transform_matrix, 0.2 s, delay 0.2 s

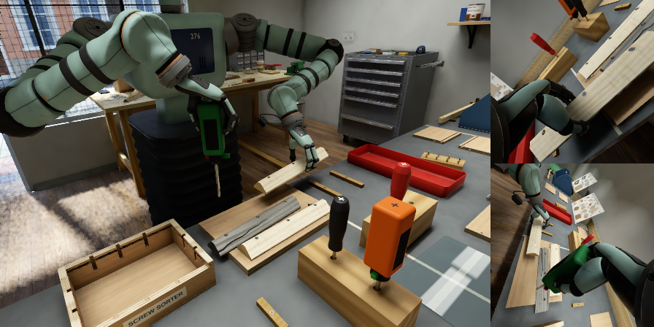R 443 -128 1071, -7 4 -100, 54 84 -1, 36, tips 21 16 104, 17 65 105, 3 64 105. L 408 170 883, 0 0 -100, -100 -3 0, 42, tips 14 -10 105, 18 -65 105, 4 -65 105. Base. Camera 933 -387 1251, -75 51 -43, 58 81 -5
right matrix: -0.837 0.543 -0.074 0.443 0.541 0.840 0.041 -0.128 0.084 -0.005 -0.996 1.071; gripper: 0.036; thumb: 0.021 0.016 0.104; index: 0.017 0.065 0.105; middle: 0.003 0.064 0.105
left matrix: 0.033 -0.999 -0.001 0.408 -0.999 -0.033 0.002 0.170 -0.002 0.001 -1.000 0.883; gripper: 0.042; thumb: 0.014 -0.010 0.105; index: 0.018 -0.065 0.105; middle: 0.004 -0.065 0.105
base: 0.000 0.000 0.000

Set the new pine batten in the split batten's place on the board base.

right matrix: -0.837 0.543 -0.074 0.443 0.541 0.840 0.041 -0.128 0.085 -0.006 -0.996 1.072; gripper: 0.020; thumb: 0.020 0.039 0.097; index: 0.017 0.047 0.102; middle: 0.003 0.058 0.103
left matrix: 0.033 -0.999 0.000 0.410 -0.999 -0.033 0.000 0.113 0.000 0.000 -1.000 0.882; gripper: 0.027; thumb: 0.015 -0.041 0.097; index: 0.017 -0.045 0.101; middle: 0.004 -0.054 0.102
